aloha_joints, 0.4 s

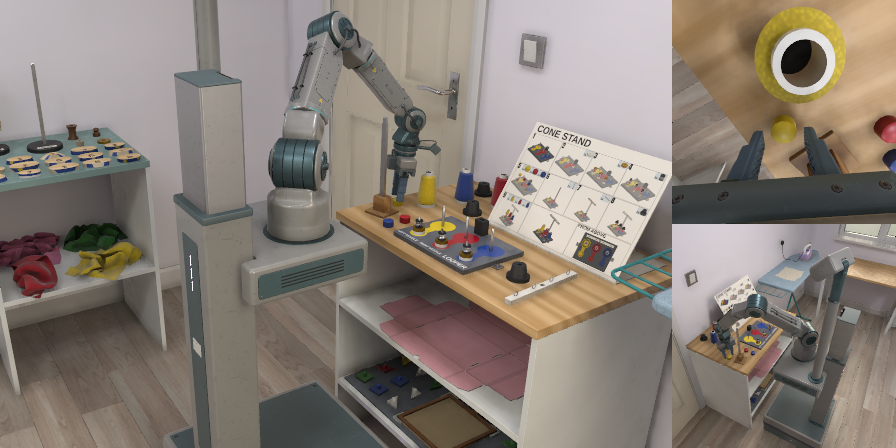R joints -48 46 -34 104 39 48 14, 507 201 793, -11 4 -99, -39 -92 1, 43. Torso joints 466. Base. Camera -705 -1329 1524, 50 77 -39, 84 -54 1
[-0.830, 0.804, -0.597, 1.822, 0.688, 0.834, 0.242, 0.39, 0.466, 0.000, 0.000, 0.000]

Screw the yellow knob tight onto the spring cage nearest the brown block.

[-0.814, 0.833, -0.574, 1.819, 0.707, 0.805, 0.228, 0.39, 0.466, 0.000, 0.000, 0.000]
